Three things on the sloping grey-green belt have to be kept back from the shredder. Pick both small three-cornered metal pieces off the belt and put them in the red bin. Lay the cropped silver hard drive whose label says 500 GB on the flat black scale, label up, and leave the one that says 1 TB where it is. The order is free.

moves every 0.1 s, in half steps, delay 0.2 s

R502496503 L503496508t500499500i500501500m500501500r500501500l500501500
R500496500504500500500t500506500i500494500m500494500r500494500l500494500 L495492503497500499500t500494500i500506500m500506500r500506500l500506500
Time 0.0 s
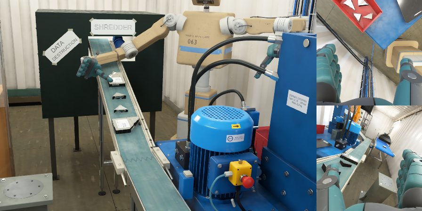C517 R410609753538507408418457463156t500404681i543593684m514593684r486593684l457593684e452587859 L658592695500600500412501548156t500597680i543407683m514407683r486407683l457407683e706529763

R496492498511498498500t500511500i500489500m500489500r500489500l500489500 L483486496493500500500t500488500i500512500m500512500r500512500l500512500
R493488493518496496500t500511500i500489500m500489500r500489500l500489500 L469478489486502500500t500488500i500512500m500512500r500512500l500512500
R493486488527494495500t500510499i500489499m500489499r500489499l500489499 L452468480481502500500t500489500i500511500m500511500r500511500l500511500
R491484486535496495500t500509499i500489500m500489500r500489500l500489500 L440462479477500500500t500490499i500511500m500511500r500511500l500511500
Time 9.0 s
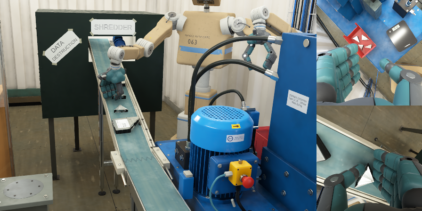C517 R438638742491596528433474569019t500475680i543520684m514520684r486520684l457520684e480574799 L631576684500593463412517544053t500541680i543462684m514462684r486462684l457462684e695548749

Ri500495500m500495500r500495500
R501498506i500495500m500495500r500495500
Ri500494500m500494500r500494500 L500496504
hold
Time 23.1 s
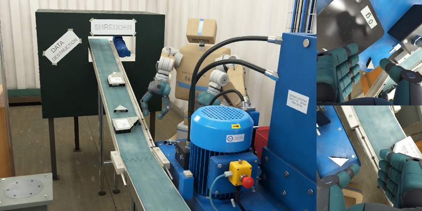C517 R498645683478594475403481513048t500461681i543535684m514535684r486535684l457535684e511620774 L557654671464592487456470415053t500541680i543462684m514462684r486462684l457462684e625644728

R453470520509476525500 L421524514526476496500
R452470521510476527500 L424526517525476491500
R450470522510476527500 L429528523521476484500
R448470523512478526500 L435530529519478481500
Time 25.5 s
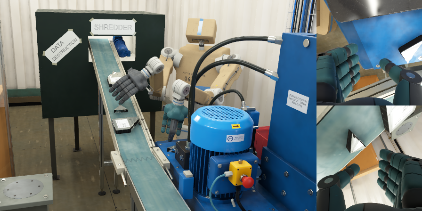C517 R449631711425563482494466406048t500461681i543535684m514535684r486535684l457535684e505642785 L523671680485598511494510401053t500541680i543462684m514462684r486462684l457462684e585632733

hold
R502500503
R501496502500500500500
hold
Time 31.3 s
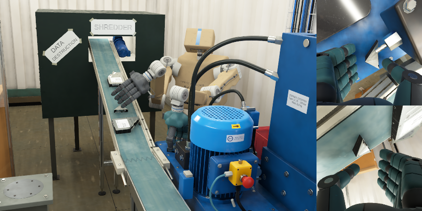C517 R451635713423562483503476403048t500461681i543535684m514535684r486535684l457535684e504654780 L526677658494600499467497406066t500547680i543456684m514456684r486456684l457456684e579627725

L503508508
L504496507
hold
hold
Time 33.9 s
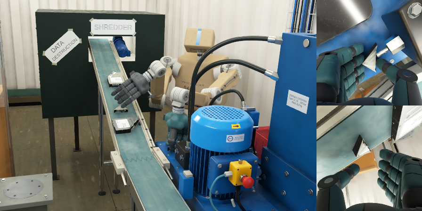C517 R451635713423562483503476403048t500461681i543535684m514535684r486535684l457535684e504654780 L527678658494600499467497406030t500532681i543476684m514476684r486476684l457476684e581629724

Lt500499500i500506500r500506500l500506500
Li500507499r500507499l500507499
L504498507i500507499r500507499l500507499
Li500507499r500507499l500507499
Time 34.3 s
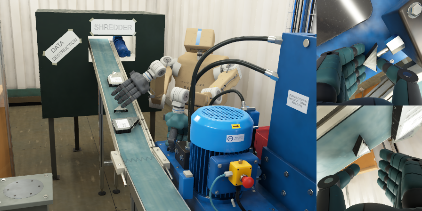C517 R451635713423562483503476403048t500461681i543535684m514535684r486535684l457535684e504654780 L527678658494600499467497406029t500533681i543479684m514479684r486479684l457479684e580629724

L503498505
Lt500498499i500507499r500507499l500507499
hold
hold
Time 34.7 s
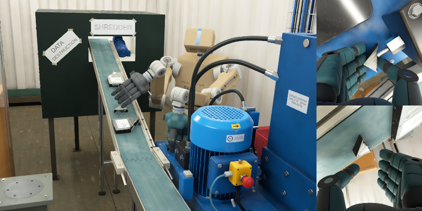C517 R451635713423562483503476403048t500461681i543535684m514535684r486535684l457535684e504654780 L527678658494600499467497406028t500535681i543481684m514481684r486481684l457481684e581629724

Lt500498499
Li500506499r500506499l500506499
Lt500499499
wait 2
Lt500499500i500501500m500500499r500501500l500501500
Lt500494499i500503499m500503499r500503499l500503499
Lt500490497i500504498m500504498r500504498l500504498
Lt500487497i500505498m500505498r500506498l500506498
Lt500488497i500505498m500505498r500505498l500505498
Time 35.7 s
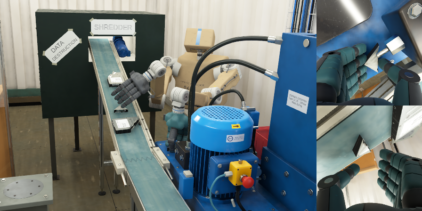C517 R451635713423562483503476403048t500461681i543535684m514535684r486535684l457535684e504654780 L527678658494600499467497406029t500537681i543483684m514483684r486483684l457483684e580629724

hold
hold
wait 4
L501494509500502504500
L500490512503504508500
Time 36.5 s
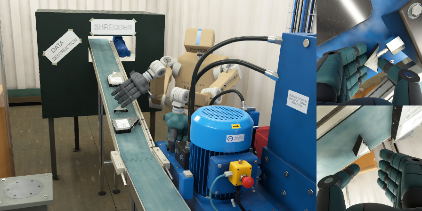C517 R451635713423562483503476403048t500461681i543535684m514535684r486535684l457535684e504654780 L527678658494600499467497406026t500535680i543483683m514483683r486483683l457483683e581629724

L500486514504506514500
L498482520506508520500
L496478524506512525500
L491470527502516529500
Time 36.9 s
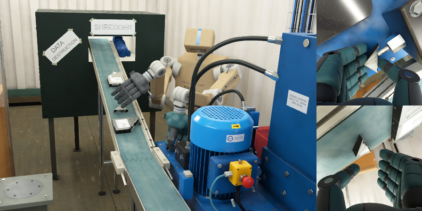C517 R451635713423562483503476403048t500461681i543535684m514535684r486535684l457535684e504654780 L526677659488599501464496407026t500535680i543483683m514483683r486483683l457483683e583632724

L489466528497520533500
L491464527493520530500
L494458525489520528500
L502454522485522526500
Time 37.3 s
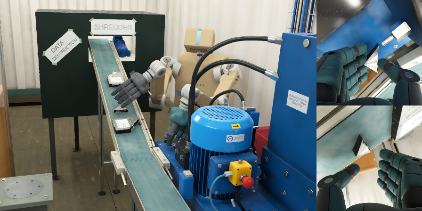C517 R451635713423562483503476403048t500461681i543535684m514535684r486535684l457535684e504654780 L525673663471596504456490411026t500535680i543483683m514483683r486483683l457483683e592642723

L517450515482524521500
L530448510480526517500
L542448502477526512500
L555450494475526506500
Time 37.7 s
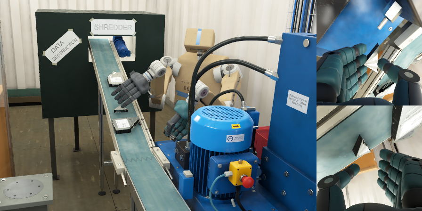C517 R451635713423562483503476403048t500461681i543535684m514535684r486535684l457535684e504654780 L525663668451587500445469422026t500535680i543483683m514483683r486483683l457483683e602649723

L565452487474526500500
L574454482475524497500
L581456478472524494500
L586456475473524491500
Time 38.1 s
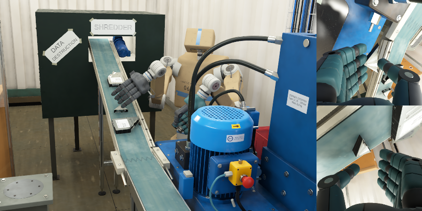C517 R452635713423562483503476403048t500461681i543535684m514535684r486535684l457535684e504654780 L536652667446584494433453442026t500535680i543483683m514483683r486483683l457483683e614648720

L587458474475524490500
L590458474475522487500
L594460476474522485500
L594458476476522484500
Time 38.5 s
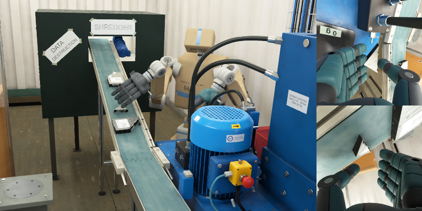C517 R452635713423562483503476403048t500461681i543535684m514535684r486535684l457535684e504654780 L555643661449585486422448466026t500535680i543483683m514483683r486483683l457483683e629642717

L595460478478522483500
L593460479478524483500
L593464482477524482500
L592466485478524481500
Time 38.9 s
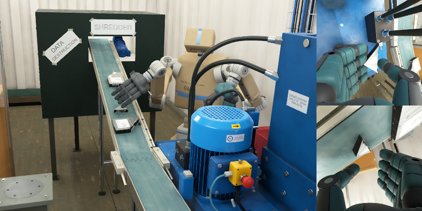C517 R452635713423562483503476403048t500461681i543535684m514535684r486535684l457535684e504654780 L576635655456587479412454490026t500535680i543483683m514483683r486483683l457483683e644633716

L589468487481524481500
L584470487481524481500
L580476488481524481500
L574480489483526480500
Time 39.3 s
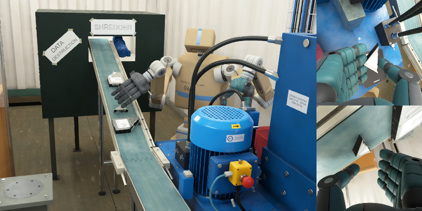C517 R452635713423562483503476403048t500461681i543535684m514535684r486535684l457535684e504654780 L594629651463589473407465512026t500535680i543483683m514483683r486483683l457483683e657625718

L569484490483526480500
L566490489484526479500
L562496489486526481500
L556500491486528481500
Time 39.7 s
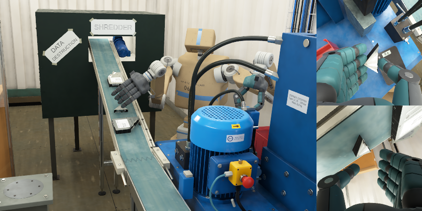C517 R452635713423562483503476403048t500461681i543535684m514535684r486535684l457535684e504654780 L612625647470589467408481534026t500535680i543483683m514483683r486483683l457483683e667619722

L552502493487528480500
L551504494487528480500
L547508496489528479500
L544510498490528480500
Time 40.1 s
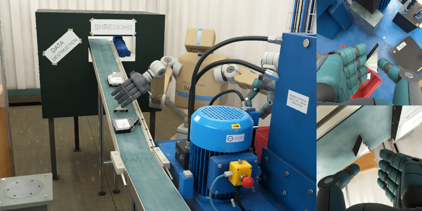C517 R452635713423562483503476403048t500461681i543535684m514535684r486535684l457535684e504654780 L626625644476590463418502557026t500535680i543483683m514483683r486483683l457483683e674616726

L541512498490528480500
L540512501492528479500
L537514503492528479500
L534516505492528479500
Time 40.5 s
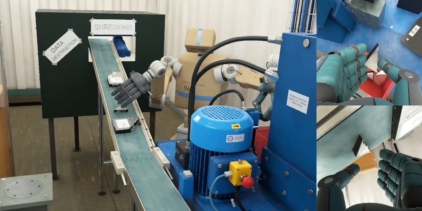C517 R452635713423562483503476403048t500461681i543535684m514535684r486535684l457535684e504654780 L636629642482590460434519573026t500535680i543483683m514483683r486483683l457483683e680615730

L530516507493528478500
L530516507494528480500
L527518509494530480500
L525518510494530480500
